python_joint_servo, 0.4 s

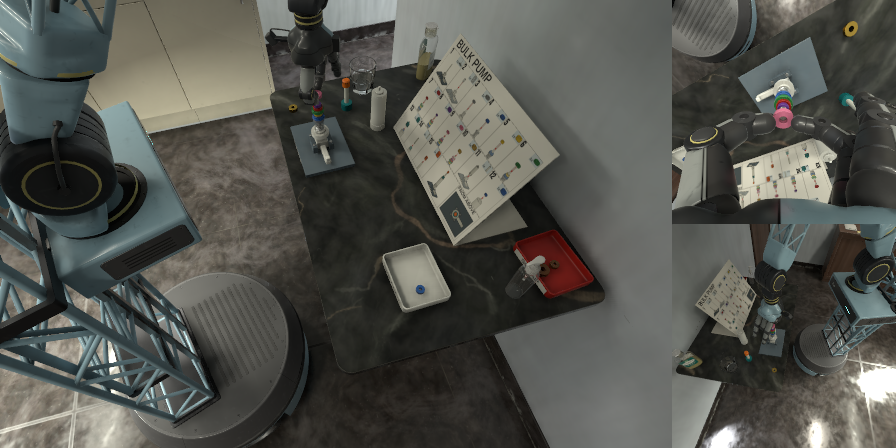R joints 5 28 26 123 -23 34 -7, 570 152 933, 0 0 -100, 72 69 -1, 18, tips 0 -22 158, 30 98 175, 0 19 160, -30 99 175. Torso joints 512. Camera 202 -561 1551, 27 48 -83, 84 -54 -4
arm.servo_j([0.096, 0.496, 0.459, 2.142, -0.394, 0.590, -0.115])
arm.gripper.move(0.018)
arm.move_thumb(0.000, -0.022, 0.158)
arm.move_index(0.030, 0.098, 0.175)
arm.move_middle(0.000, 0.019, 0.160)
arm.move_ring(-0.030, 0.099, 0.175)
torso.move(0.512)

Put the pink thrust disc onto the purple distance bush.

arm.servo_j([0.088, 0.505, 0.451, 2.143, -0.402, 0.579, -0.108])
arm.gripper.move(0.003)
arm.move_thumb(0.000, -0.019, 0.156)
arm.move_index(0.030, 0.099, 0.175)
arm.move_middle(0.000, 0.014, 0.158)
